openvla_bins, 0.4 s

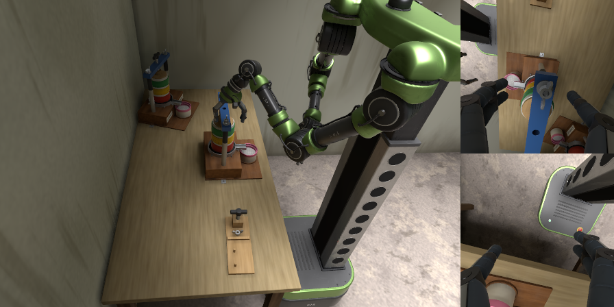R 318 1 1591, -6 73 68, 46 62 -63, 115, tips 0 -67 145, 12 65 147, -12 65 147. L -3 -149 1320, -4 73 68, -99 6 -13, 93, tips 0 56 145, 12 -54 147, -12 -54 147. Base. Camera 1135, 6 -73 -68

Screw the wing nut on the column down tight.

128 128 128 128 128 128 233 128 128 128 128 128 128 128 128 128 135 127 128 128 127 129 194 128 128 128 128 128 128 128 128 128 128 128 128
